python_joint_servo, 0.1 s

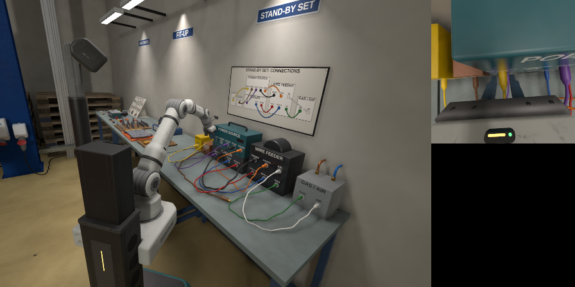R joints 7 38 70 -19 50 40, 775 -143 177, 36 -30 -89, -61 -79 2, 28. Torso joints 439. Base. Camera -637 -457 616, 93 19 -31, 23 -97 7
arm.servo_j([0.121, 0.662, 1.219, -0.332, 0.873, 0.699])
arm.gripper.move(0.028)
torso.move(0.439)
base.move(0.000, 0.000, 0.000)

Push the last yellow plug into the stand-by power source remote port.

arm.gripper.move(0.031)
